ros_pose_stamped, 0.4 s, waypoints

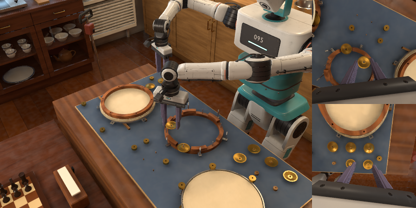R 383 -378 82, 1 1 -100, -7 -100 -1, 64. L 572 -26 87, 0 0 -100, 56 -83 0, 46. Base. Camera 1104 763 953, -40 -67 -62, -84 54 -5
right_pose: {position: {x: 0.3826, y: -0.3781, z: 0.0815}, orientation: {x: -0.999, y: 0.037, z: -0.003, w: 0.003}}
right_gripper: {position: 0.0639}
left_pose: {position: {x: 0.5724, y: -0.0258, z: 0.0867}, orientation: {x: 0.957, y: 0.290, z: 0.001, w: 0.002}}
left_gripper: {position: 0.0465}
base: {forward: 0.0000, left: 0.0000, turn_left: 0.000}

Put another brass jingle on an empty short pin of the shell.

right_pose: {position: {x: 0.3731, y: -0.3996, z: 0.0539}, orientation: {x: -1.000, y: 0.025, z: -0.001, w: -0.001}}
left_pose: {position: {x: 0.5831, y: -0.0510, z: 0.0666}, orientation: {x: 0.956, y: 0.294, z: 0.005, w: 0.005}}
left_gripper: {position: 0.0439}
